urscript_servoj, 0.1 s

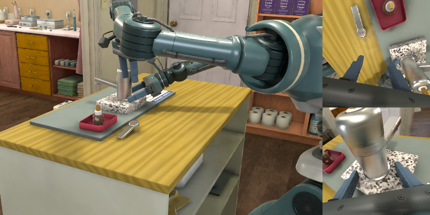R joints 83 -17 -118 38 -16 10 -61, 600 266 57, 40 81 -43, 89 -45 0, 81. L joints 106 63 -97 90 -75 93 -66, 474 346 167, 0 -15 -99, 100 -7 1, 56. Torso joints 335. Base. Camera -461 952 442, 74 -59 -32, -61 -79 3
servoj([1.4534, -0.3039, -2.0527, 0.6707, -0.2839, 0.1697, -1.0589]) # right
rq_move(67) # right
servoj([1.8466, 1.1007, -1.6890, 1.5769, -1.3112, 1.6308, -1.1541]) # left
rq_move(126) # left
set_torso([0.335])
set_base([0.000, 0.000, 0.0000])

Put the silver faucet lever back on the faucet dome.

servoj([1.4419, -0.3239, -2.0832, 0.6376, -0.2848, 0.1924, -1.0468]) # right
servoj([1.7935, 1.2604, -1.7077, 1.7376, -1.3462, 1.5203, -0.9314]) # left
